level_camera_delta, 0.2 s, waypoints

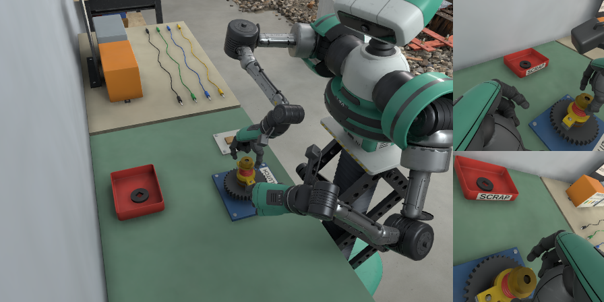R 63 730 820, -1 100 0, -85 -1 53, 38, tips 15 10 124, 16 84 126, 7 43 71, -10 41 61, -22 40 55. L 105 690 653, 5 74 67, 100 0 -7, 44, tips 15 -6 124, 15 -87 126, 6 -43 74, -10 -40 66, -22 -39 59. Base. Camera 869, 1 65 76, 100 -1 0

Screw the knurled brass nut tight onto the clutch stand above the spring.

R500486500500500500502t500499500i500501500m500500502r500500502l500500502 L500500500t500500500i500500500m500500500r500500500l500500499 B500500500
